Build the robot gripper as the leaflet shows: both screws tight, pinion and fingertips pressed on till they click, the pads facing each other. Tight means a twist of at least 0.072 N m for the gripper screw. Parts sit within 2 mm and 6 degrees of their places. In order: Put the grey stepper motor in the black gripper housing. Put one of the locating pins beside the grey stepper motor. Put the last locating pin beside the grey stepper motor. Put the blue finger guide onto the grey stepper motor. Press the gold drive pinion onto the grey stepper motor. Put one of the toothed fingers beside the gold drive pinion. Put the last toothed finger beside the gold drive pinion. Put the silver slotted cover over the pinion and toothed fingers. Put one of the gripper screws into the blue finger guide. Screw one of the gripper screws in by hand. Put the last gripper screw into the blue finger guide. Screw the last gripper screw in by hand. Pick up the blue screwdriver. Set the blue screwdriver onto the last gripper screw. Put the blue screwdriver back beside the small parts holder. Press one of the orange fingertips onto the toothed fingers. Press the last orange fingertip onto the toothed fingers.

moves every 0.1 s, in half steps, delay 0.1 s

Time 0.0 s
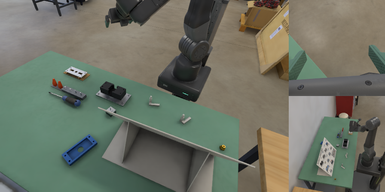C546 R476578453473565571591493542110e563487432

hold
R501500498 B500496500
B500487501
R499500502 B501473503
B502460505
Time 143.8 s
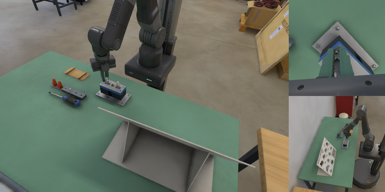C546 R462634406499600499597501525007e499494431

R502500501501604498510
R502500501498564499505
R502500501500524500500
R500498500500504500500
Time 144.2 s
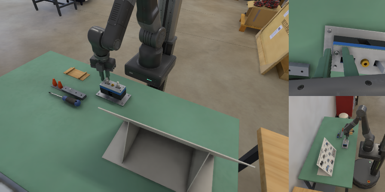C546 R462634406500600500597500476017e499494431

hold
hold
R502500501500492500500
R502500501500454500500
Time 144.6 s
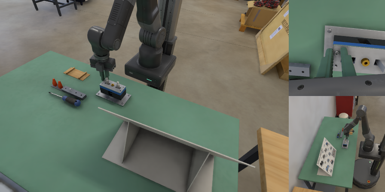C546 R461634406500600500597500478012e499494431

R502500501500412500500
R502498501500392500500
R500498500500388500500
R500500500500388500500
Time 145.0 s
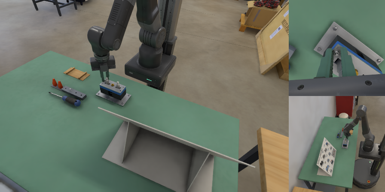C546 R462634406500600500587500549012e499494431

R502500501499388502500
R502498501499388502500
R502498501500396500487
R500500500502434501500
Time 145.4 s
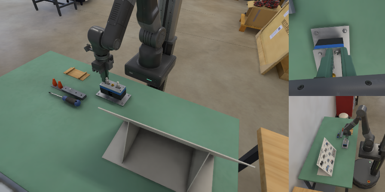C546 R462634406500600500524500597012e499494431

hold
hold
R502500501498508499500
R502500501498546499500
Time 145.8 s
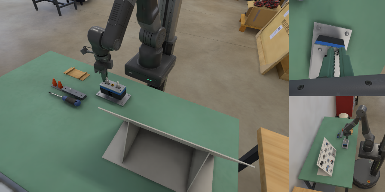C546 R461634406500600500516500599007e499494431

R502500501500588500500
R502500501500608500500
R502500501500612500500
R502500501500612500500
